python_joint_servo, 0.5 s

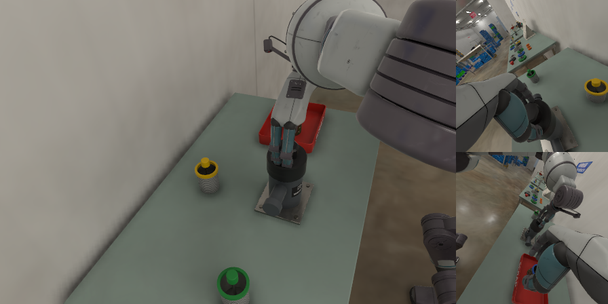R joints 118 76 -56 130 114 -75 -12, 516 -229 1044, 0 0 -100, 34 94 0, 50, tips 21 23 153, 30 93 155, 5 93 154. L joints 155 28 -113 114 99 -108 161, 647 105 959, 1 -1 -100, -12 -99 0, 60, tips 22 -18 153, 30 -98 155, 5 -98 154. Torso joints 290. Camera 593 670 1448, 25 -71 -66, -96 -25 -9
right.servo_j([2.056, 1.322, -0.973, 2.274, 1.996, -1.310, -0.216])
right.gripper.move(0.050)
right.move_thumb(0.021, 0.023, 0.153)
right.move_index(0.030, 0.093, 0.155)
right.move_middle(0.005, 0.093, 0.154)
left.servo_j([2.703, 0.481, -1.968, 1.987, 1.724, -1.878, 2.813])
left.gripper.move(0.060)
left.move_thumb(0.022, -0.018, 0.153)
left.move_index(0.030, -0.098, 0.155)
left.move_middle(0.005, -0.098, 0.154)
torso.move(0.290)

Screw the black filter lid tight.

right.servo_j([2.054, 1.323, -0.974, 2.274, 1.996, -1.307, -0.218])
right.gripper.move(0.051)
left.servo_j([2.704, 0.468, -1.977, 1.970, 1.750, -1.889, 2.837])
left.move_thumb(0.021, -0.018, 0.153)
